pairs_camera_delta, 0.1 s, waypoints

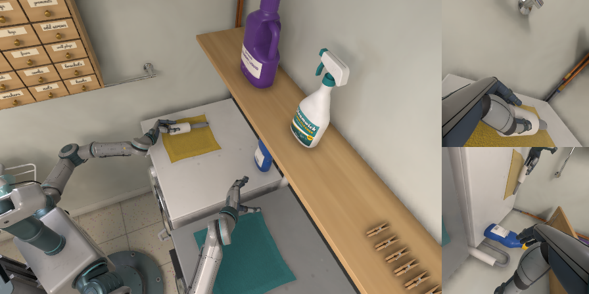R 109 181 948, 84 -5 55, -40 -74 54, 93, tips 15 -10 122, 22 104 119, 4 105 123, -13 106 119, -28 102 98. L -235 -108 1294, 87 -10 49, 39 74 -54, 34, tips 20 -18 127, 23 -63 123, 4 -69 124, -15 -67 123, -30 -49 106. Camera 1056, 5 -60 -80

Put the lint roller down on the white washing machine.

R: position x=+0 y=-1 z=+0 rotation rx=-0.2 ry=-0.1 rz=+0.7 thumb thumb_x=+0 thumb_y=+0 thumb_z=+0 index index_x=+0 index_y=+0 index_z=+0 middle middle_x=+0 middle_y=+0 middle_z=+0 ring ring_x=+0 ring_y=+0 ring_z=+0 little little_x=+0 little_y=+0 little_z=+0 | L: position x=+0 y=+3 z=+6 rotation rx=-0.2 ry=+0.5 rz=+0.7 grip=-15 thumb thumb_x=-10 thumb_y=-20 thumb_z=-3 index index_x=+0 index_y=+0 index_z=+0 middle middle_x=+0 middle_y=+8 middle_z=-3 ring ring_x=+1 ring_y=+6 ring_z=-1 little little_x=+8 little_y=+6 little_z=-2
